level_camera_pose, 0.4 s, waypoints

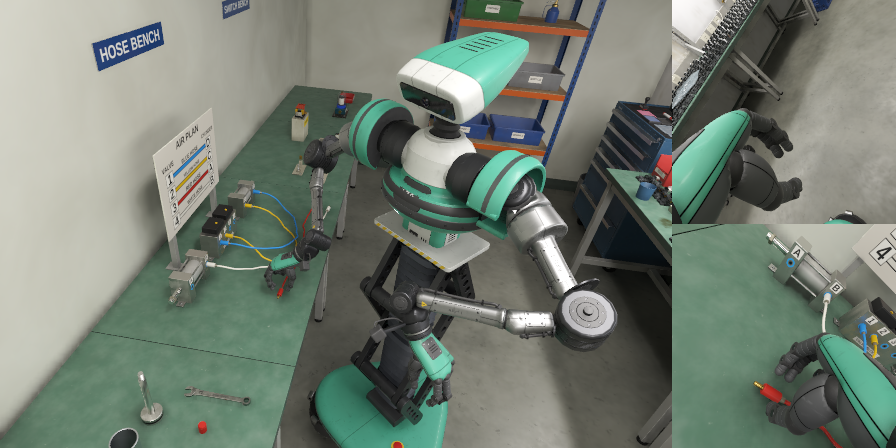R -118 958 1051, -4 100 -2, -99 -4 15, 32, tips 15 23 124, 24 71 125, 6 71 126, -10 40 66, -21 39 59. L 244 820 584, 0 100 0, -67 0 74, 32, tips 15 -23 124, 24 -71 125, 6 -71 125, -10 -40 66, -22 -39 59. Base. Camera 992, 4 56 83, 100 -6 0
R470739513496600498401496515032t500500500i500500500m500500500r500500500l500500500 L561705396500600500433500574032t500500500i500500500m500500500r500500500l500500500 B500500500

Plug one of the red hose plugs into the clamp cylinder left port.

R470743513496600498401497516021t500505500i500494500m500492500r500500499 Lm500499500l501500500
